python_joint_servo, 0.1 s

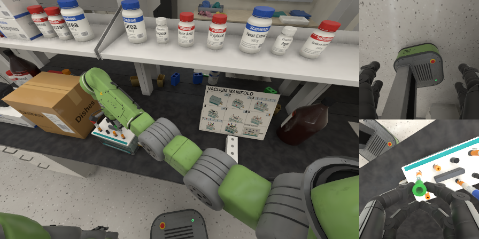R joints -42 61 13 33 128 137 127, 542 222 1145, 0 0 -100, 73 68 0, 10, tips 19 -12 146, 18 14 146, -18 6 145, -18 -5 145. L joints 84 8 -11 69 148 98 -128, 98 436 694, -7 -28 -96, 97 -26 0, 126, tips 18 74 147, 18 -74 147, -18 -74 147, -18 74 147. Torso joints 847. Base. Head -8 51. Camera 108 -7 1688, 62 -9 -78, -14 -99 0
right.servo_j([-0.737, 1.062, 0.234, 0.580, 2.239, 2.390, 2.224])
right.gripper.move(0.010)
right.move_thumb(0.019, -0.012, 0.146)
right.move_index(0.018, 0.014, 0.146)
right.move_middle(-0.018, 0.006, 0.145)
right.move_ring(-0.018, -0.005, 0.145)
left.servo_j([1.459, 0.136, -0.197, 1.196, 2.577, 1.715, -2.233])
left.gripper.move(0.126)
left.move_thumb(0.018, 0.074, 0.147)
left.move_index(0.018, -0.074, 0.147)
left.move_middle(-0.018, -0.074, 0.147)
left.move_ring(-0.018, 0.074, 0.147)
torso.move(0.847)
base.move(0.000, 0.000, 0.000)
head.move(-0.141, 0.898)

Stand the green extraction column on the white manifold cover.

right.servo_j([-0.738, 1.053, 0.232, 0.588, 2.243, 2.384, 2.229])
right.gripper.move(0.000)
right.move_thumb(0.019, -0.002, 0.141)
right.move_index(0.018, 0.000, 0.140)
right.move_middle(-0.018, -0.008, 0.138)
right.move_ring(-0.018, 0.008, 0.138)
